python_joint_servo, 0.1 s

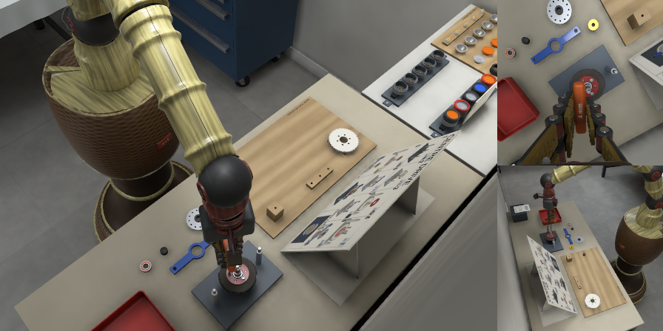R joints 21 26 22 70 0 61 -161, 668 -245 197, 0 0 -100, 64 77 0, 14. Torso joints 245. Base. Camera 908 -507 1039, -34 45 -83, 79 61 1
arm.servo_j([0.367, 0.461, 0.393, 1.223, -0.005, 1.061, -2.816])
arm.gripper.move(0.014)
torso.move(0.245)
base.move(0.000, 0.000, 0.000)

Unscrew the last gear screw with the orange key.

arm.servo_j([0.367, 0.457, 0.393, 1.225, -0.003, 1.059, -2.794])
arm.gripper.move(0.000)
